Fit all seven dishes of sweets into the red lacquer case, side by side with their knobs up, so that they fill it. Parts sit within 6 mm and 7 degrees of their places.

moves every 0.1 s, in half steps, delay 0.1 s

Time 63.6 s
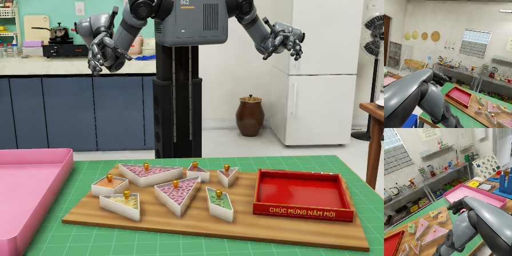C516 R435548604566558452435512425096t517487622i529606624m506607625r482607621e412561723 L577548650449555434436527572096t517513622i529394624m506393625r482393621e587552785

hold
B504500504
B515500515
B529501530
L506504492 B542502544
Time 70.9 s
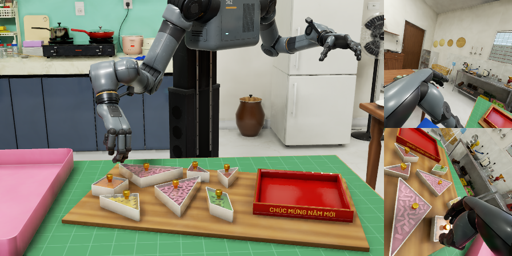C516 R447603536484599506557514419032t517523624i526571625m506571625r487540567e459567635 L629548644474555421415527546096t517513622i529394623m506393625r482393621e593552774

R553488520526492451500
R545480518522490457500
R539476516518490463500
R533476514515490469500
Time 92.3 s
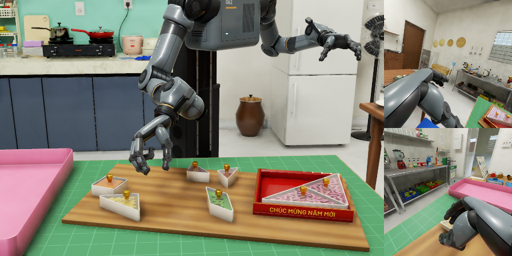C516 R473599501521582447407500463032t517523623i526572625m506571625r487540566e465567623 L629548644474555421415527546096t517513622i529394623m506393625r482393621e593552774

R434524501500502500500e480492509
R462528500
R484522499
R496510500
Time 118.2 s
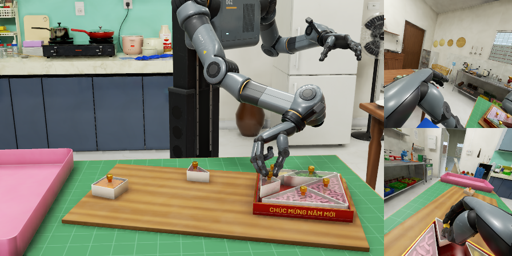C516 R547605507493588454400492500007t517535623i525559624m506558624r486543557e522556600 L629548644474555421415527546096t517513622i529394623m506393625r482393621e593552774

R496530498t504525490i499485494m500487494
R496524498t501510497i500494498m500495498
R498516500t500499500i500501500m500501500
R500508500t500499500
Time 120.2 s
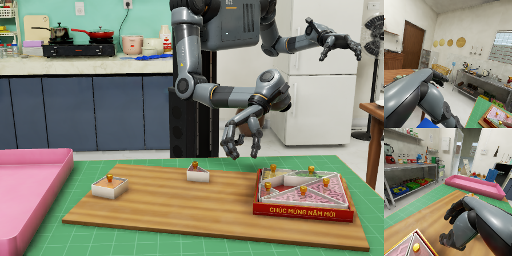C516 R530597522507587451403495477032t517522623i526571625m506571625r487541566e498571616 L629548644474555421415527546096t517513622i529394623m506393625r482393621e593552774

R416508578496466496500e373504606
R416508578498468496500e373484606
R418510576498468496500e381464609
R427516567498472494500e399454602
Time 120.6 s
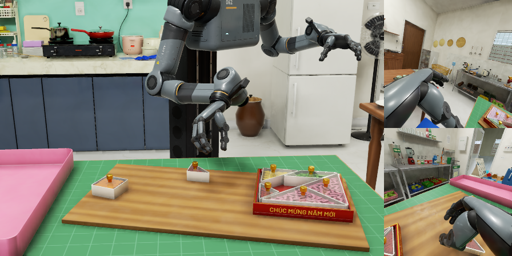C516 R511598539523585453411498454032t517522623i526571625m506571625r487541566e470573639 L629548644474555421415527546096t517513622i529394623m506393625r482393621e593552774

R437524557498476496500e420452586
R458528538498486498500e451464558
R479528519500494498500
R494520506
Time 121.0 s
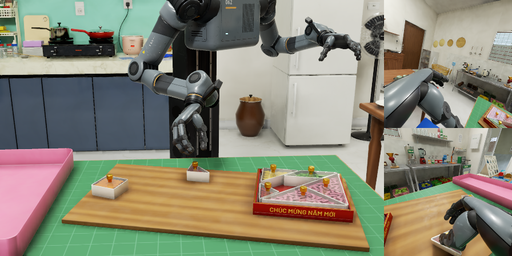C516 R500603549532584455419500441032t516522623i526571625m506571625r487541566e453563657 L629548644474555421415527546096t517513622i529394623m506393625r482393621e593552774

R498510502
hold
hold
R498510500t500502500i500498500m500498500
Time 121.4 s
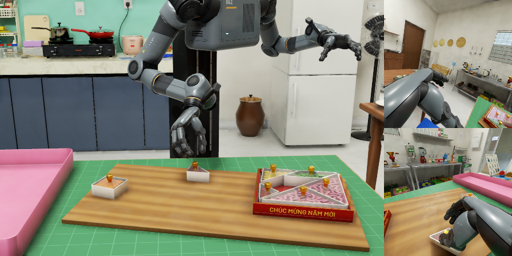C516 R499605550533584456419500441032t516522623i526571625m506571625r487541566e452562659 L629548644474555421415527546096t517513622i529394623m506393625r482393621e593552774

R498522500t500505500i500495500m500495500
R498532500
R498536500t500504500i500495500m500495500
R500528500t500504500i500495500m500495500
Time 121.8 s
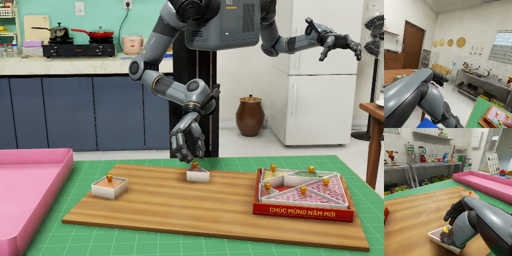C516 R499610550533584456419500441024t517526623i525567625m506567625r487541566e453563659 L629548644474555421415527546096t517513622i529394623m506393625r482393621e593552774

R500520500i500495500m500495500
Rt500503500i500495500m500495500
Rt500504500i500495500m500495500
Rt500504500i499495500m500495500
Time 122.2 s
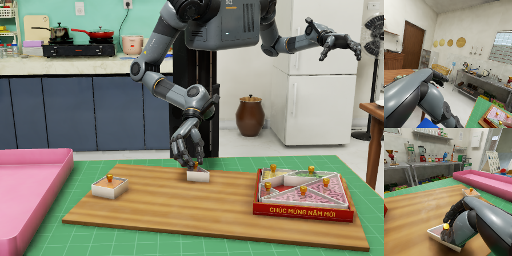C516 R499614550533584456419500441015t517530623i525561625m506561624r487541566e454563659 L629548644474555421415527546096t517513622i529394623m506393625r482393621e593552774

Rt500504500i500499500m500495500
Rt500501500i500498499m500499500
Rt501513496i499492497m500495497r500500499
Rt503525490i499485495m500489494r500500497
Rt504533485i498481493m500485492
R500502500t504529487i499483493m500488494r500500497
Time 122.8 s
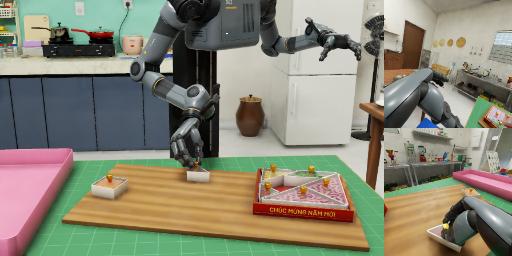C516 R499614550533584456419500441008t517533623i525559625m506557624r487541565e454563659 L629548644474555421415527546096t517513622i529394623m506393625r482393621e593552774

Rt504530486i498481492m500487493r500500497
R500500500t505532485m500486493
R500488500r500500497e492496496
R500470500t505529487i499482492m500488494r500500497
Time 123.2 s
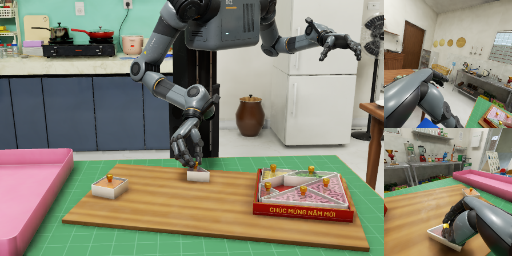C516 R499614550532584456419500441007t516534623i525559625m506556623r487541561e454563659 L629548644474555421415527546096t517513622i529394623m506393625r482393621e593552774

R500446500t504522491i499485494m500491496
R504428498r500501497
R520424491500496500500t504526489i499484493m500490495e495502478
R541434484500492500500t505529487i499482492m500488494e502508460
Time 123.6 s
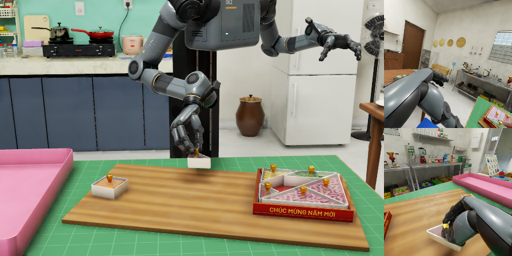C516 R500601550533584456419500441007t516534623i525559625m506556624r487541558e452563659 L629548644474555421415527546096t517513622i529394623m506393625r482393621e593552774

R565458473500480500500t505532485i498480491m500487493r500501499e508512446
R586480462500470500500i498480492e511512434
R594494458498464500500e513510429
R594498460498462500500e513508429
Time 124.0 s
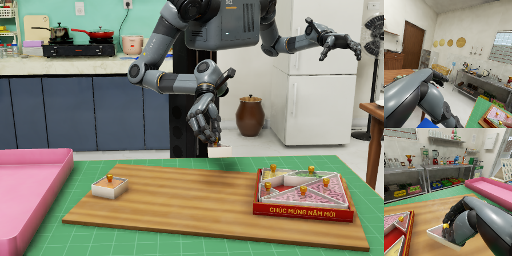C516 R516594543540584462431500428007t516534623i525559625m506556624r486542556e454565648 L629548644474555421415527546096t517513622i529394623m506393625r482393621e593552774

R594498460500462500500e517504427
R594498460500462500500e521500425
R594500460500460500500
R594500458500460500500
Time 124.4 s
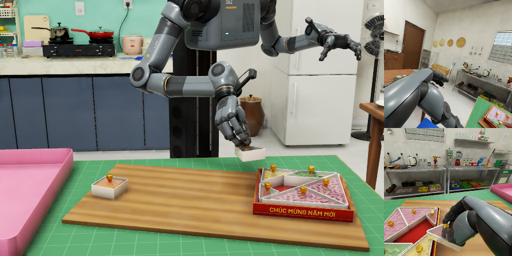C516 R537594535548584475454500411007t516534623i525559625m506556624r486542556e458566632 L629548644474555421415527546096t517513622i529394623m506393625r482393621e593552774

R596498458500462500500
R594498458498464498500e536488424
R588502462498468498500
R574508467500474500500
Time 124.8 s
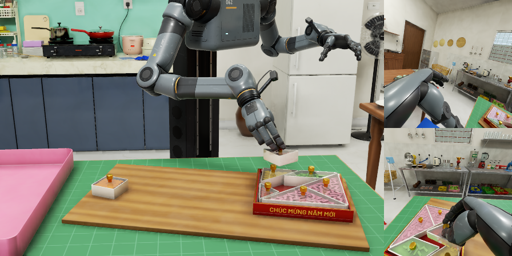C516 R558594527554584489480500402007t516534623i525559625m506556624r486542556e466564615 L629548644474555421415527546096t517513622i529394623m506393625r482393621e593552774

R553514478500486500500
R531518487500494498500
R514512497500498498500
hold
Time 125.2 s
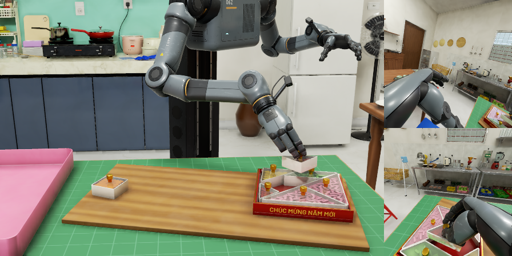C516 R568597523555584495490500400007t516534623i525559625m506556624r486542556e474563607 L630548644474555421415527546096t517513622i529394623m506393625r482393621e593552774

hold
hold
hold
hold
R500512500498506504500
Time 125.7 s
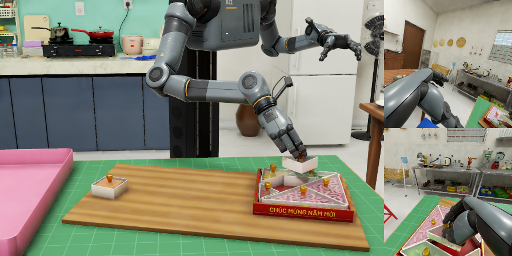C516 R568597523555584495490500400007t516534623i525559625m506556624r486542556e474563607 L629548644474555421415527546096t517513622i529394623m506393625r482393621e593552774

R500522498496512506500
R500528498498510504500
R500528498t507531486i498479491m500488494
R502530500
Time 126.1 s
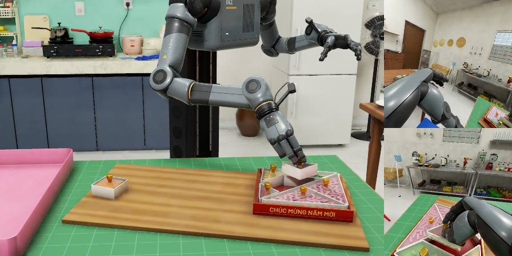C516 R568602522552585490484498401007t516534623i525559625m506556624r486542556e477565609 L629548644474555421415527546096t517513622i529394623m506393625r482393621e593552774

R502530502
R504530502e506502502
R506528502t504524491i499484494m500491496
R504522502t501509498i500494499m500497499
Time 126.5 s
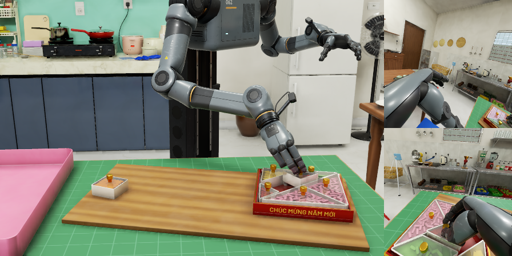C516 R569609523552585490484498401007t517534623i525559625m506555623r486542556e479566610 L629548644474555421415527546096t517513622i529394623m506393625r482393621e593552774

R504516502t500499500i500501500m500501500
R500510500t500499500m500501500
R500504500t500499499i500502499m500502499
Rt500499500i500502500m500503500
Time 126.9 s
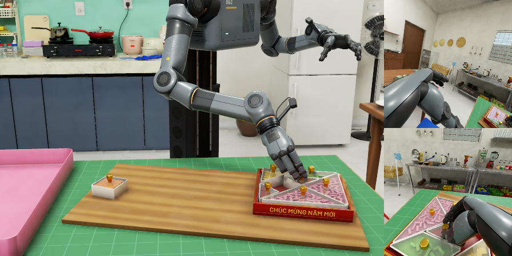C516 R569612523552585490484498401011t517531623i525561626m506557624r486542556e480567611 L629548644474555421415527546096t517513622i529394623m506393625r482393621e593552774

Rt500495499i501507499m500507500r500499502
Rt500491500i501509499m500511501r500499505
Rt500493500i501507499r500499505
Rt500497501i500503500r500499505
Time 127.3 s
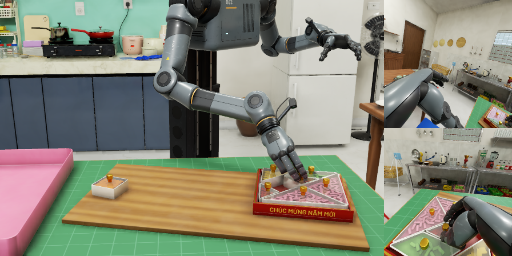C516 R569612523552585490484498401025t517526623i525568624m506566624r487541559e480567611 L629548644474555421415527546096t517513622i529394623m506393625r482393621e593552774

R500496500t500498500i500502500m500503500r500499505
R500480500t500499500m500503500r500499505
R496462502
R484446501500502502500
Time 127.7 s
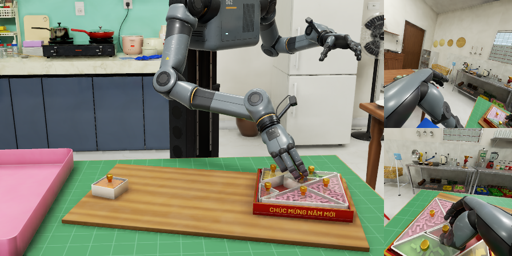C516 R569609523552585490484498401031t517523623i526571624m506571624r487540566e480567611 L629548644474555421415527546096t517513622i529394623m506393625r482393621e593552774

R468438503500504502500
R440450505500508500500e450488510
R414468504500514498500e439490523
R400486505502520498500e440494537
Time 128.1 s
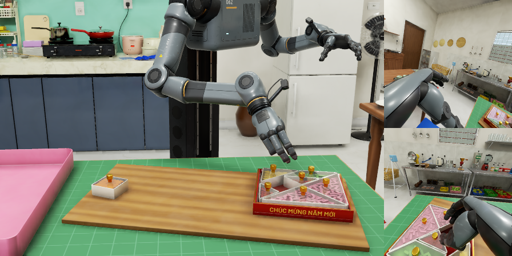C516 R559598523551585487479498402032t517523623i526571624m506571624r487540566e473565611 L630548644474555421415527546096t517513622i529394623m506393625r482393621e593552774

R398496505500522498500e446496546
R398502505500522498500e450494548
R398504507500522500500e454492550
R396504507500522500500
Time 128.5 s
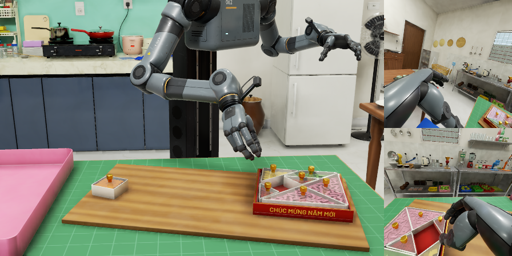C516 R537597524549584479464498407032t517523623i526571624m506571624r487540566e460564620 L629548644474555421415527546096t517513622i529394623m506393625r482393621e593552774

R396504505500522498500
R396502505500522498500
R398502505500522500500e468488545
R398504505500522500500e470486543
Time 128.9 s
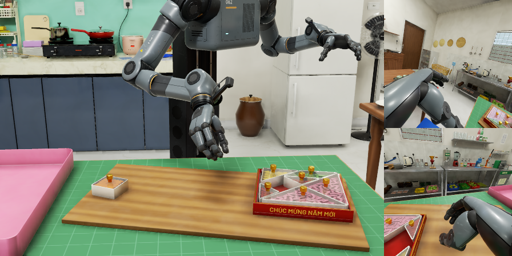C516 R514597525546584471449499414032t517523623i526571624m506571624r487540566e452562631 L629548644474555421415527546096t517513622i529394623m506393625r482393621e593552774

R398504505500522498500e474486543
R398502505500522498500e480488541
R398502505500522500500e482488537
R398504505500524500500e484488535
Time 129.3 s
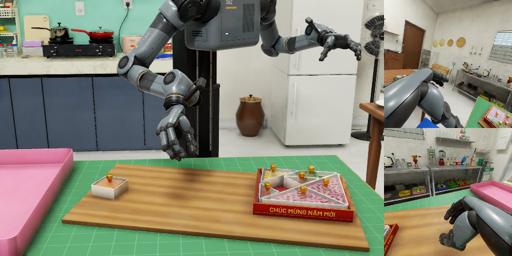C516 R491598525542583464435500424032t517523623i526571624m506571624r487540566e445559641 L629548644474555421415527546096t517513622i529394623m506393625r482393621e593552774

R396504505500524500500
R396502503500522498500
R398502503498522498500
R398506505498522500500e491490522
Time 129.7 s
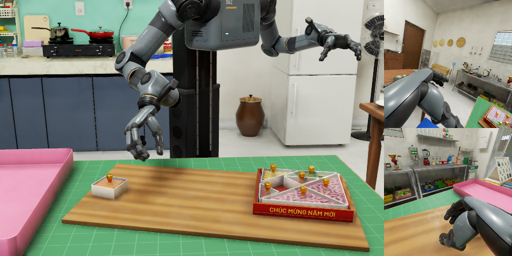C516 R468598526536583457423500436032t517523623i526571624m506571624r487540566e442556648 L629548644474555421415527546096t517513622i529394623m506393625r482393621e593552774

R400510505500520500500
R410516504500516500500
R426522503500510500500
R454526502500506500500
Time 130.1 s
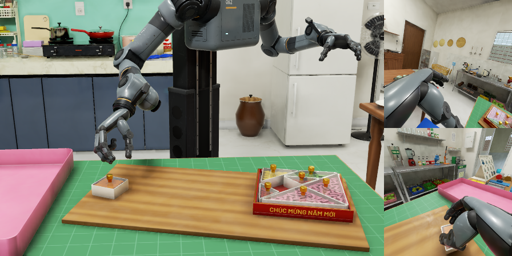C516 R447601527530583452415501447032t517523623i526571624m506571624r487540566e441554652 L629548644474555421415527546096t517513622i529394623m506393625r482393621e593552774

R478526501
R492516500
R498506500
hold
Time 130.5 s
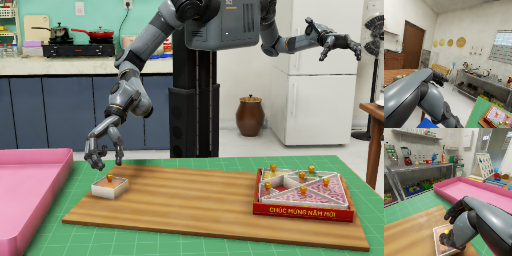C516 R442605527530583452415500448032t517523623i526571624m506571624r487540566e441555652 L629548644474555421415527546096t517513622i529394623m506393625r482393621e593552774

hold
R498510502t500505500i500496500m500495500
R496522502e504504500
R498530500e508506496
R500534500t500503500i500496500m500495500e512512497
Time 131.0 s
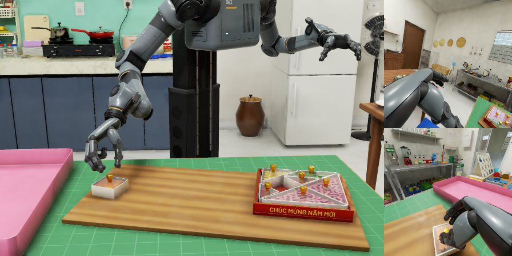C516 R441608527530583452414501448026t517526623i525568624m506568624r487540566e442555652 L629548644474555421415527546096t517513622i529394623m506393625r482393621e593552774

R500530500t500503500i500496500m500495500e512512497
R498520500i500496500e508508498
R500508500t500503500i500496500m500495500e504504500
Rt500503500i500496500m500496500e502502500
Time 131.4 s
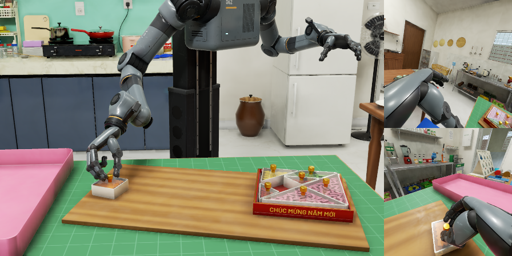C516 R441614527530583452415500448017t517529623i525564624m506562624r487540566e444557651 L629548644474555421415527546096t517513622i529394623m506393625r482393621e593552774

Rt500503500i500496500m500496500
Rt500503500i500496500m500500501
Rt501500500i500500499m500499500
Rt501512496i500495498m500494497r500500499
Rt503525490i499488495m500488494r500500497
